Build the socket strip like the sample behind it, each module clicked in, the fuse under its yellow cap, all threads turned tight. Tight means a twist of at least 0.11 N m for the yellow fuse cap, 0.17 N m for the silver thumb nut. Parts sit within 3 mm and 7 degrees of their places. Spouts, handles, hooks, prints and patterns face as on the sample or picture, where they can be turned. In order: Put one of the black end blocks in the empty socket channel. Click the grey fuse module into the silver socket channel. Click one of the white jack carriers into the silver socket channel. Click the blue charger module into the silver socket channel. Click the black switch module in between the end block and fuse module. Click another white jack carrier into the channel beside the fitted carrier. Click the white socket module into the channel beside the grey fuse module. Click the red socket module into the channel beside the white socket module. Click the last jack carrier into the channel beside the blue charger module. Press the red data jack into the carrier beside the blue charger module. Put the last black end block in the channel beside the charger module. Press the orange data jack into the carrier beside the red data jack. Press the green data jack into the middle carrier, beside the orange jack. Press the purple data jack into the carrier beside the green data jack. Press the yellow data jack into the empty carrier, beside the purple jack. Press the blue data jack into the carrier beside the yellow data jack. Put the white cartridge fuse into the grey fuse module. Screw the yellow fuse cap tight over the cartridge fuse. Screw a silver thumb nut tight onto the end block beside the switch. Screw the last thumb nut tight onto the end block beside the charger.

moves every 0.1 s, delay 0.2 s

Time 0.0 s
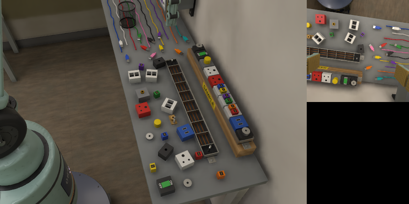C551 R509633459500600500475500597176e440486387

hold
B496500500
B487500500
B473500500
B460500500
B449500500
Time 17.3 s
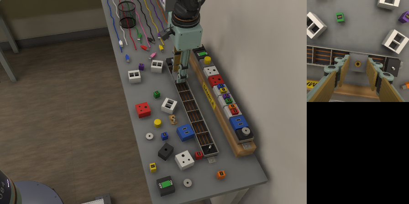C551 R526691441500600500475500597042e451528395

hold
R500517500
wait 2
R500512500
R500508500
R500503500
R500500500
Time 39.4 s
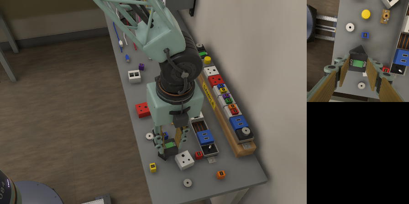C551 R513680357500600498596500530042e440504346

R507501560502501500500
R507501560
R506500560
R507501560502501499500
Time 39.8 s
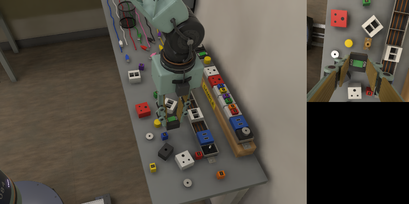C551 R516680384500600498596501528042e441507360

R507502560
R507501560502501500500
R506501560
R507501560
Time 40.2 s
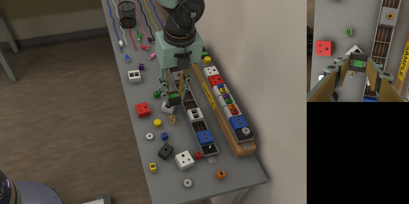C551 R519680405500600498596500527042e443512373

R507501560503501499500
R507501559
R507501556502501499500
R507502552
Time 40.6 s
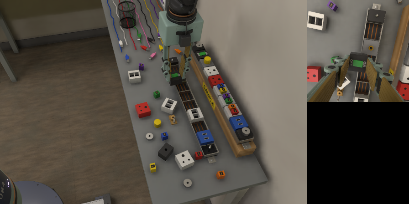C551 R521680433500600498597501526042e444518387

R505506538
R503510522
R501508508
hold
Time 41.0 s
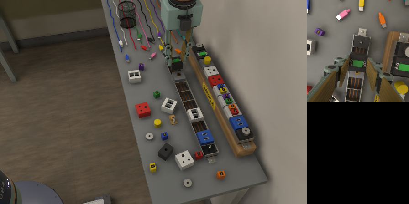C551 R523681451500600498597501525042e446525398

hold
hold
hold
R500501500
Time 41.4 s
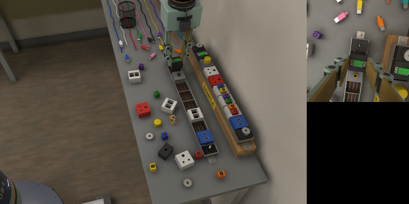C551 R523683453500600500597500525042e446526399

hold
R500501500
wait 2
R500502500
R500505500
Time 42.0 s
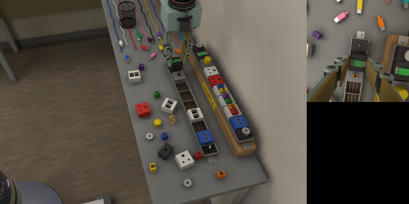C551 R523683453500600500597500525042e446527399

R500511500
R499516500
R500516500
R500514500
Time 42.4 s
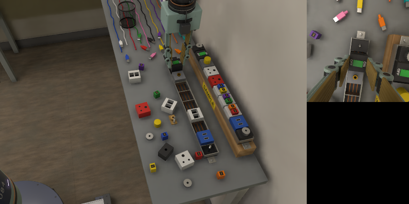C551 R523685453500600500597500525042e447528400

R500512500
R500513500
R500514500
R500516500
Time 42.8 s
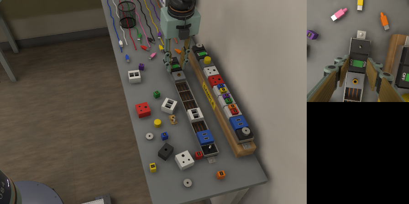C551 R523691453500600500597500525042e449530401

R500517500
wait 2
R500513500
R500509500
R500504500
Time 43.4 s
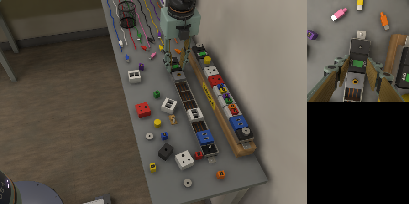C551 R523691453500600500597500525042e449531401

R500500500
hold
hold
R500499500
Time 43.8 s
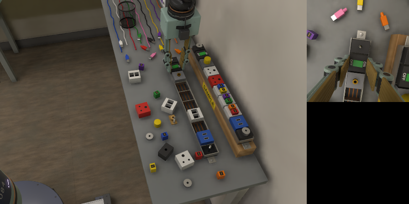C551 R523691453500600500597500525042e449530401

hold
R500498500
hold
hold
R500497500500500500510
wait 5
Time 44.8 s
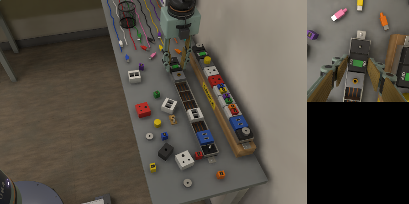C551 R523690453500600500597500525053e449530401

R500501500
hold
hold
hold
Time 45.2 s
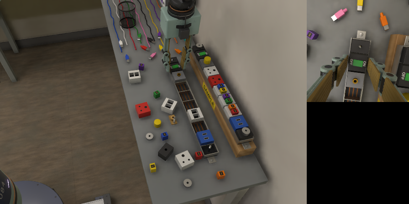C551 R523691453500600500597500525053e449530401

hold
hold
hold
R500501500
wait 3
R500494500
R498488499500498500500
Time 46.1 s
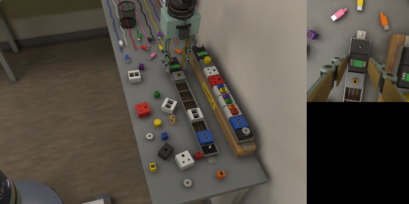C551 R523691453500600500597500525053e449530401

R492485498500491500500
R484488496500483500500
R475493495500474500500
R468497493500467500500
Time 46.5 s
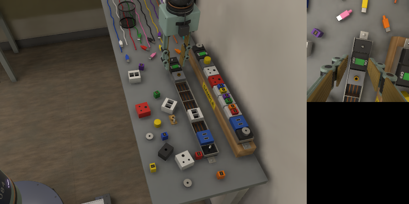C551 R521687452500600500594500533053e447527400

R465500493499464501500
R464500492499464501500
R465502492499464501500
R465503491499463501500
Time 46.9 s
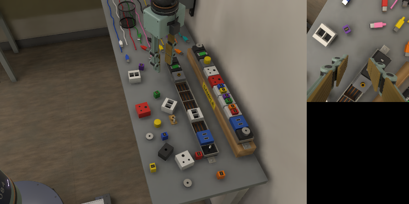C551 R510685450501600500574499568053e440520398

R466503492499463501500
R466503493499464501500
R467503493499465502500
R470503493499468502500
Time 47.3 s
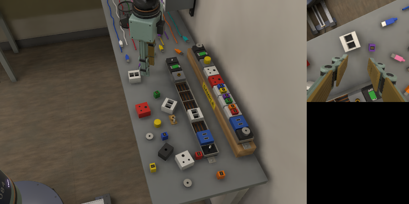C551 R496686446502600500529499596053e432514397

R478502494500477502500
R487501497500487501500
R495500499500495501500
hold
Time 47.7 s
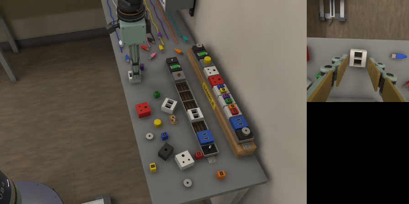C551 R483688443501600500483500599053e426510396

hold
hold
R500502500
R500504500
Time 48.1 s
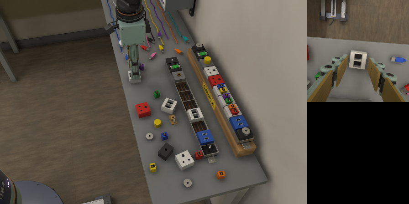C551 R482688443500600500481500598053e426510396

R500509500
R500512500
R500511500
R500507500
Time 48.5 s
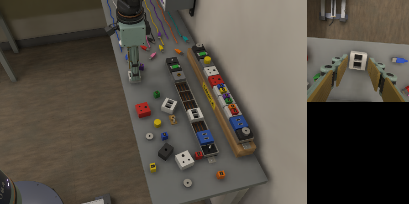C551 R482690443500600500481500598053e427511397

hold
hold
hold
R500500500500500500480
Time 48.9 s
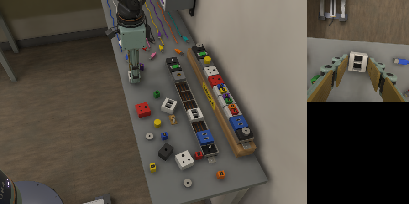C551 R482693443500600500481500598053e429513398

hold
hold
hold
hold
hold
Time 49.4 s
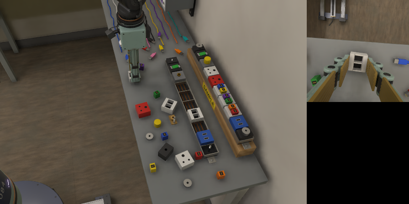C551 R482693443500600500481500598043e429513398

hold
hold
R502494499500498500500
R505487496500495500500
R515477489500486500500
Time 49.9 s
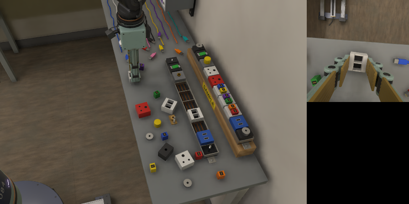C551 R482692443500600500481500598042e429513398

R527474482500477500500
R535479476499470501500
R539490473499467500500
R540499472499466499500
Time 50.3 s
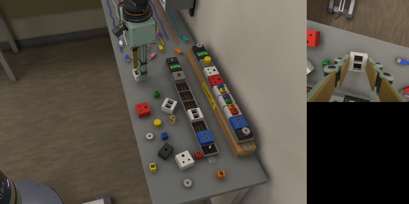C551 R488685439500600501463500593042e428509392

R541501471499465499500
R541501471499464499500
R541502471499464498500
R541502471500464498500
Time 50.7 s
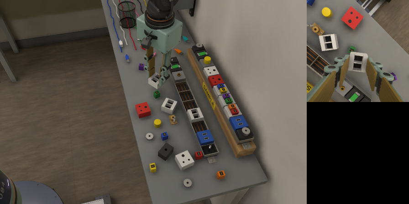C551 R504682428499600501424499564042e436511385

R541501471500464498500
R541501471499465498500
R539502472499465498500
R532501477499471498500
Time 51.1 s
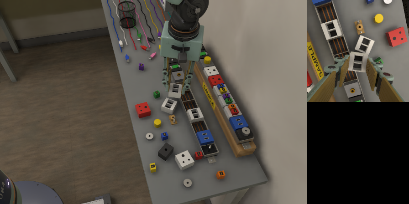C551 R523682415499600501401499511042e446516378

R521501485499481499500
R511501493499491498500
hold
R500500500
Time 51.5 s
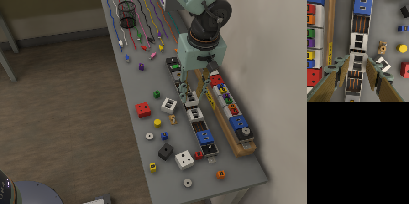C551 R535683407499600500403499476042e453520373

R499499500500500500500
hold
hold
hold
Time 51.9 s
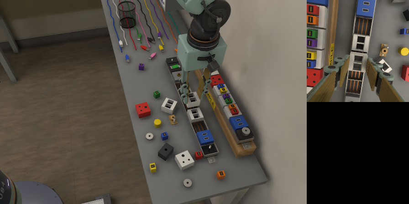C551 R535683406500600500403500475042e453520373

R499501500
R499504500
R499508501
R500513501
R500517500
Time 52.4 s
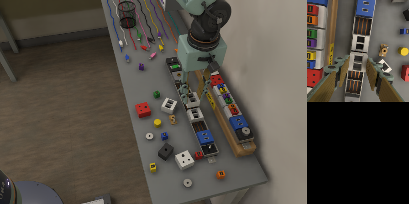C551 R535683406500600500403500475042e453520373

R500516500
R500513500
R500512500
R500515500
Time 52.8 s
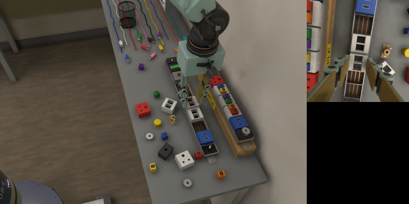C551 R535689406500600500403500475042e456523375

R500516500
R500516500
R500517500
hold
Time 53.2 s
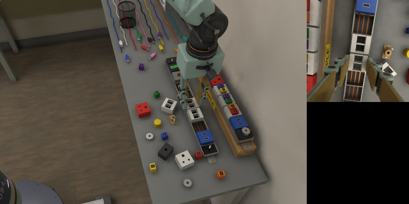C551 R535691406500600500403500475042e457524375

hold
R500513500
R500508500
R500504500
R500500500
R500499500
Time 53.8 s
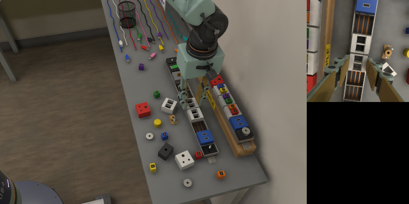C551 R535691406500600500403500475042e457524375

hold
hold
R500499500500500500510
hold
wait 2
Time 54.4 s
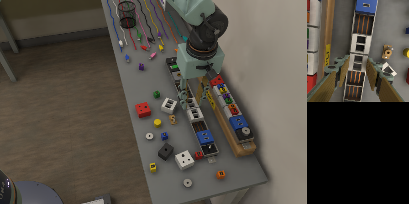C551 R535691406500600500403500475042e457524375

R500500500
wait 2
R500493500
R500486498500501500497
R498485490500507500500
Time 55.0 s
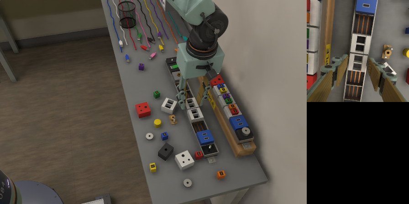C551 R535691406500600500403500475053e457524375

R496491479500515500500
R493496463500527500500
R491498451500536500500
R491499443500541501500
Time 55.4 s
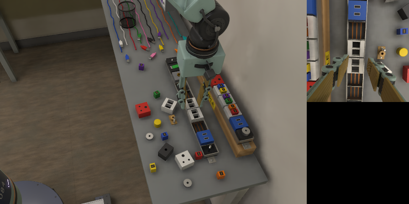C551 R534686401501600500401501489050e454520372

R490500442500542501500
R490500441499542501500
R489501441499542501500
R491502444499540501500
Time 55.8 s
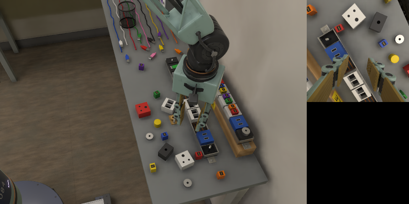C551 R530685378501600501411500546050e452515359

R491502448498537501500
R494505463498526501500
R497507478498515501500
R499505492498506501500
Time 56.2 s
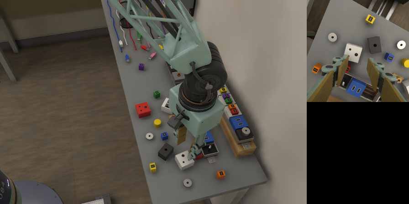C551 R527686358501600502444499583050e450511346

hold
hold
R500502500
R499505500
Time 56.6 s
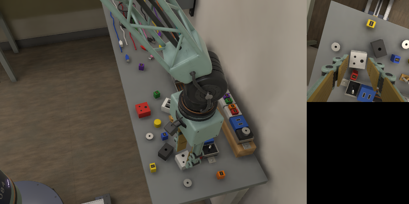C551 R526687352500600501457499590050e451512343

R499509500
R499512500
R500511500
R501507500
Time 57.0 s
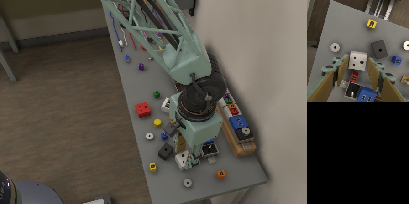C551 R526690352500600500456500590050e452513343

hold
hold
R500500500500500500483
hold
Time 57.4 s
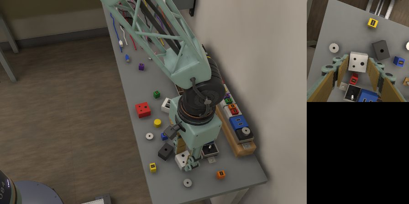C551 R526693352500600500456500590050e454515344

hold
hold
hold
hold
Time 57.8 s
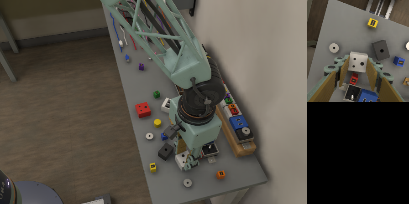C551 R526693352500600500456500590043e454515344

R500494501500501500500
R500487504500502500500
R500475514500509500500
R501470526500517500500
R501476540500526500500
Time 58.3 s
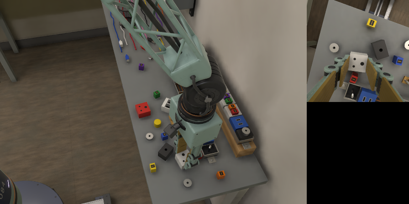C551 R526691352500600500457500590042e453513344

R503489549500531500500
R503497554500534500500
R503499554501534500500
R503501554502535500500
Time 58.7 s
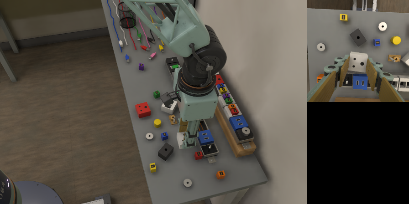C551 R527681367500600499490501599042e447510351

R502501554502535500500
R502501554502534500500
R502500553502534499500
R503500553502535499500
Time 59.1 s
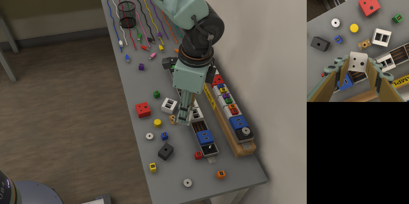C551 R528681389500600498539502592042e448513364

R503501553502535499500
R503502553501534500500
R503502552501533500500
R502504543502527499500
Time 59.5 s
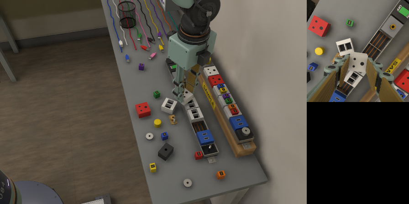C551 R529681411500600499578501562042e448517376

R501506528502518499500
R501505513502509499500
R501503504
hold
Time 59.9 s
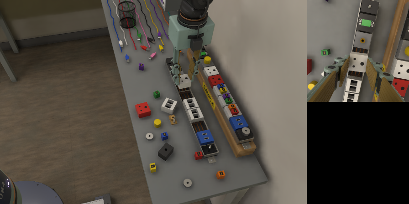C551 R529682428500600498595501530042e449522386

R500500499501500500500
hold
hold
R500502500
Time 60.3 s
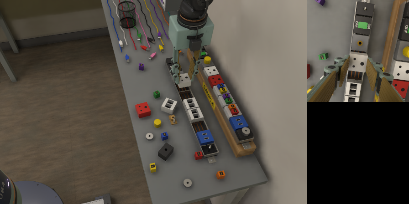C551 R529683430500600500597500525042e450522386

R499505500
R499511500
R500516500
R501517500
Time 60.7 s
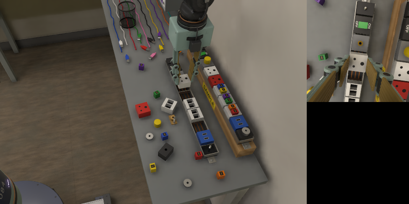C551 R529684429500600500597500525042e450523386

R500514500
R500512500
R500513500
R500514500
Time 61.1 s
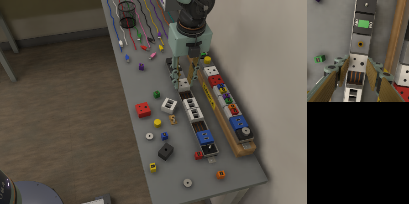C551 R529690429500600500597500525042e453526388

R500516500
R500517500
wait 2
R500513500
R500508500
R500504500
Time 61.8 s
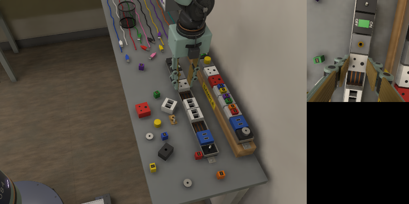C551 R529691429500600500597500525042e453527388

R500500500
R500499500
hold
hold
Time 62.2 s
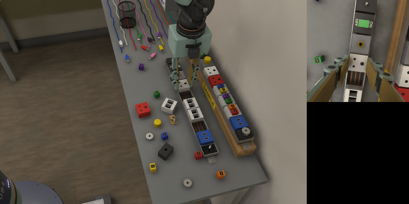C551 R529691429500600500597500525042e453526388

R500499500500500500510
hold
hold
hold
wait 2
